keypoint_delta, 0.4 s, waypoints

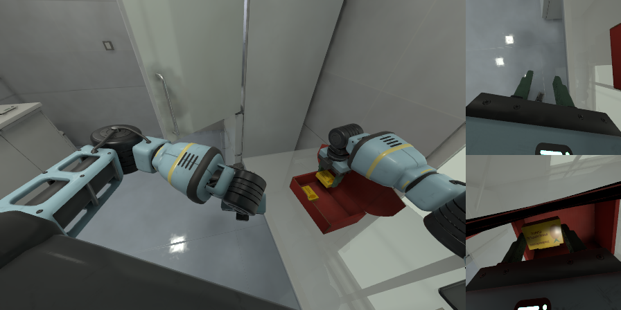R 390 484 428, 13 99 4, 28 0 -96, 69. L 31 450 269, 3 92 39, 99 1 -10, 41. Base. Head 14 40. Camera 594, 0 65 76, 100 0 0

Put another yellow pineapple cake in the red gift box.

R500540500502501496499501505 L500500500 B500500500 E500500
